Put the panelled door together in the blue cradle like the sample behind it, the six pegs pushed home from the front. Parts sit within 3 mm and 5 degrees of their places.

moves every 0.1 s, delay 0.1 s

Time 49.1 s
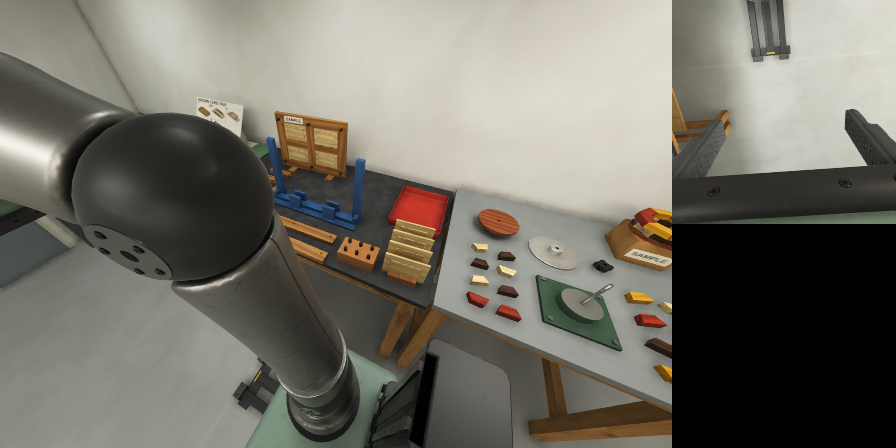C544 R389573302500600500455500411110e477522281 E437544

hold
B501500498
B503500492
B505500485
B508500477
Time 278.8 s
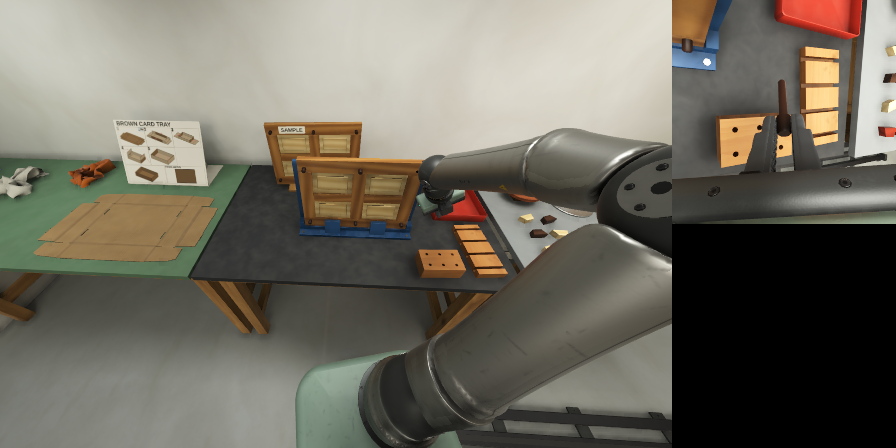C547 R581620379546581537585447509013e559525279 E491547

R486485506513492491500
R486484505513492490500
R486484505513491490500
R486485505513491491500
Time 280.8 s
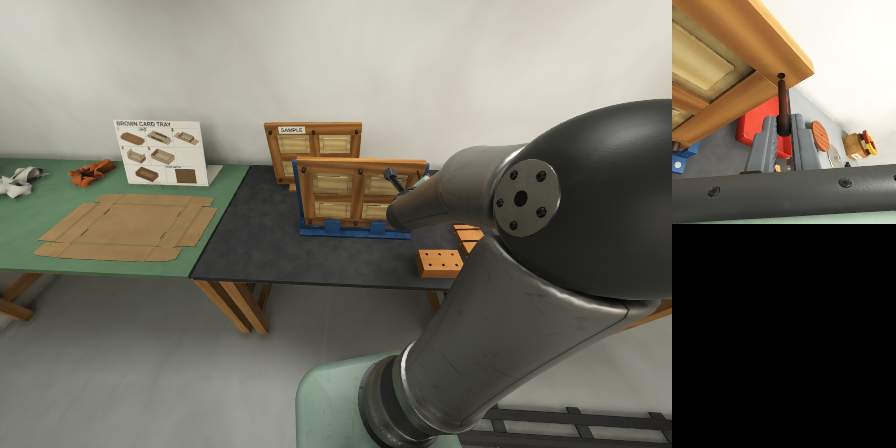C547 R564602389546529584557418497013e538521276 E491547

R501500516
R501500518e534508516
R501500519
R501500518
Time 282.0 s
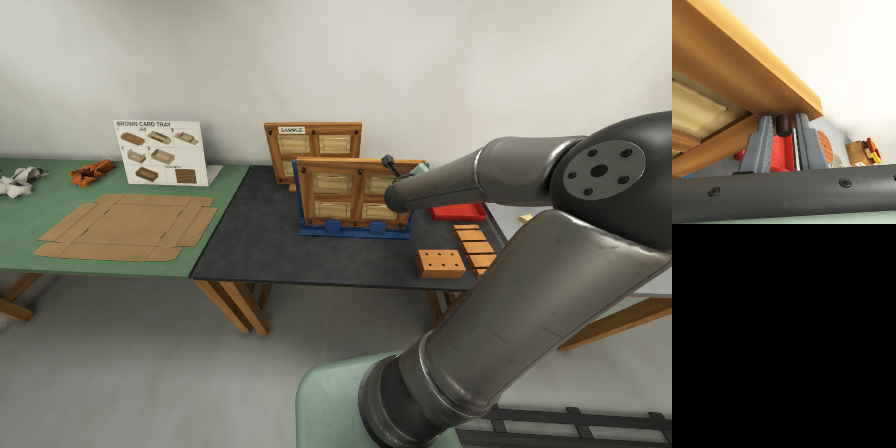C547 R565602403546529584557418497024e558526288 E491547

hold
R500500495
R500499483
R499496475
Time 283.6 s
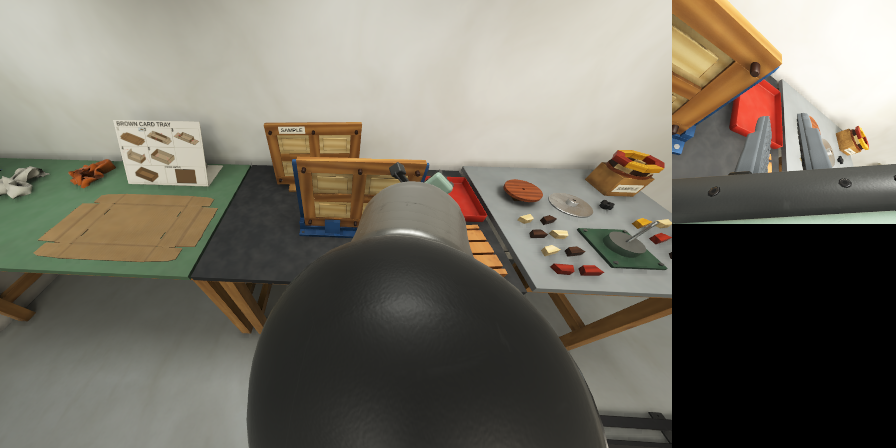C547 R563591376545529584557418497024e506524257 E491547

hold
hold
hold
hold
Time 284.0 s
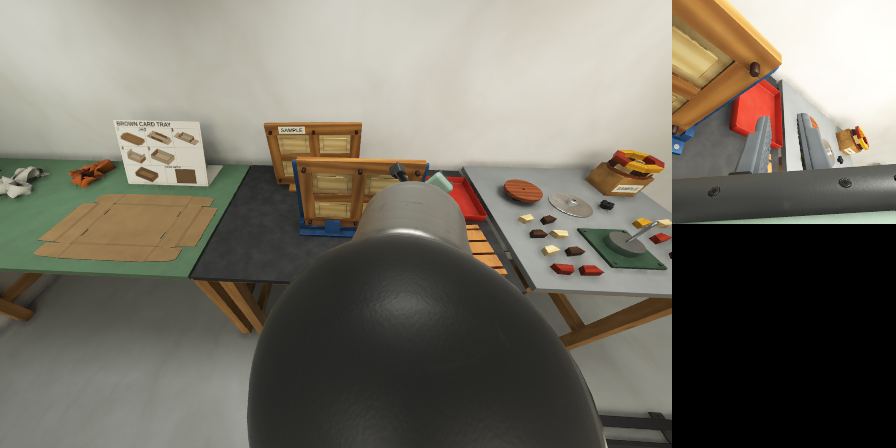C547 R563591376545529584557418497024e506524257 E491547

hold
hold
hold
hold
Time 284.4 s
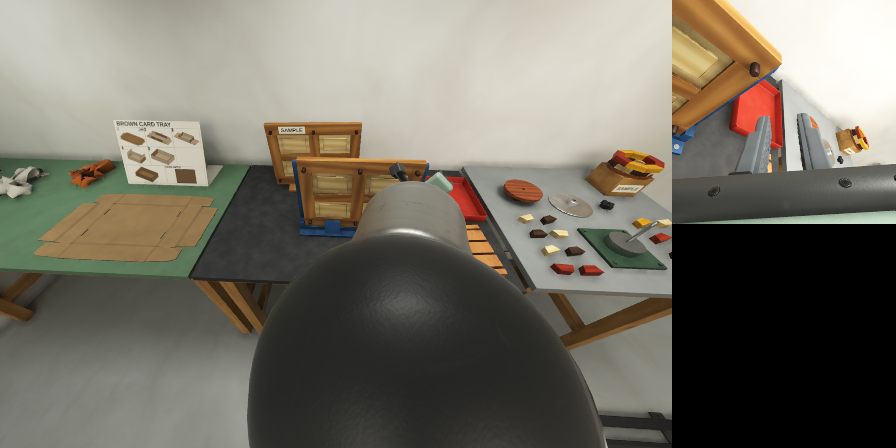C547 R563591376545529584557418497024e506524257 E491547

done
